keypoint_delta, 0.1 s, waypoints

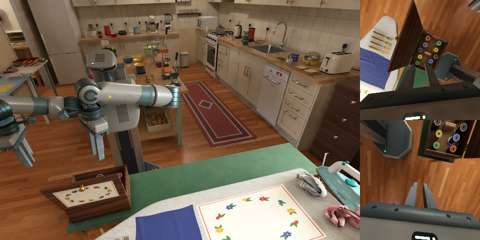R -675 597 621, 1 100 0, 29 0 -96, 20. L -331 507 567, -11 99 -3, -72 -6 69, 32. Base. Camera 1633, -2 54 84, 100 3 0

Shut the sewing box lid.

R500500500501500500501500500 L526493467501500508480499491 B500500500
